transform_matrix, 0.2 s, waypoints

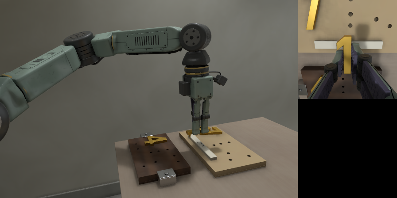R 750 -15 81, 1 0 -100, -13 -99 0, 12. Camera 452 -486 320, 30 92 -26, 94 -33 -8
matrix: 0.992 -0.126 0.013 0.750 -0.126 -0.992 -0.001 -0.015 0.013 0.000 -1.000 0.081; gripper: 0.012

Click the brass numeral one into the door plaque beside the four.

matrix: 0.992 -0.123 0.002 0.697 -0.123 -0.992 -0.003 -0.003 0.002 0.003 -1.000 0.081; gripper: 0.000
